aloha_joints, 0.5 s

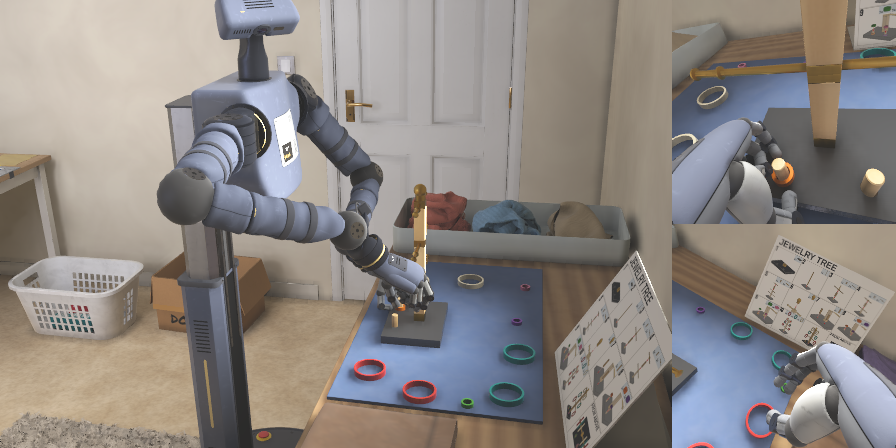R joints 89 84 -114 123 58 -31 53, 449 -296 220, -3 29 -96, 100 10 0, 26, tips 15 26 124, 23 68 125, 6 67 125, -10 41 66, -22 39 59. L joints 33 29 -96 109 -13 -84 135, 382 40 26, 21 -35 -91, -86 -51 -1, 26, tips 16 -18 106, 17 -73 108, 6 -44 74, -10 -41 64, -22 -40 59. Torso joints 819. Base. Camera 655 -1616 892, -24 91 -35, 97 24 -4
[0.577, 0.505, -1.675, 1.909, -0.230, -1.458, 2.363, 0.27, 0.016, -0.018, 0.106, 0.017, -0.073, 0.108, 0.006, -0.044, 0.074, -0.010, -0.041, 0.064, -0.022, -0.040, 0.059, 1.555, 1.472, -1.989, 2.140, 1.018, -0.541, 0.924, 0.27, 0.015, 0.026, 0.124, 0.023, 0.068, 0.125, 0.006, 0.067, 0.125, -0.010, 0.041, 0.066, -0.022, 0.039, 0.059, 0.819, 0.000, 0.000, 0.000]

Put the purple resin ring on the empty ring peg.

[0.589, 0.596, -1.666, 2.075, -0.223, -1.516, 2.321, 0.23, 0.017, -0.020, 0.106, 0.017, -0.072, 0.107, 0.006, -0.044, 0.074, -0.010, -0.040, 0.065, -0.021, -0.039, 0.060, 1.554, 1.471, -1.988, 2.143, 1.012, -0.543, 0.929, 0.28, 0.014, 0.025, 0.124, 0.023, 0.068, 0.125, 0.006, 0.068, 0.125, -0.010, 0.041, 0.065, -0.021, 0.039, 0.059, 0.820, 0.000, 0.000, 0.000]
